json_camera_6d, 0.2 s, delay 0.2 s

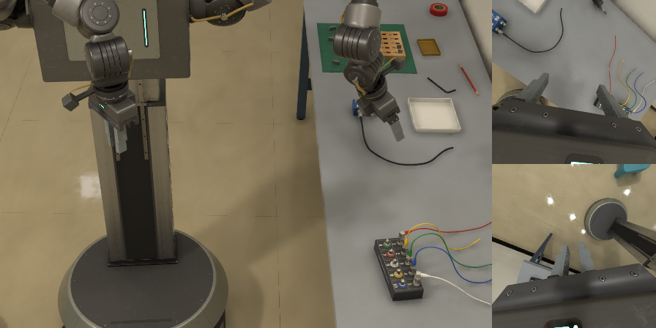R -265 -43 1660, -1 76 65, -65 -50 57, 18. L 339 -97 1929, 38 57 73, 42 59 -69, 92. Camera 1424, 1 -76 -65
{"right": {"position": [-0.265, -0.043, 1.660], "rotation": [-0.756, 0.416, -0.505, -0.654, -0.498, 0.569], "gripper": 0.018}, "left": {"position": [0.339, -0.097, 1.929], "rotation": [0.827, -0.562, 0.013, 0.415, 0.595, -0.688], "gripper": 0.092}}

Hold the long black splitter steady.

{"right": {"position": [-0.266, -0.043, 1.660], "rotation": [-0.968, 0.152, -0.198, -0.249, -0.631, 0.735], "gripper": 0.018}, "left": {"position": [0.403, -0.035, 1.943], "rotation": [0.778, -0.382, -0.499, -0.172, 0.634, -0.754], "gripper": 0.092}}
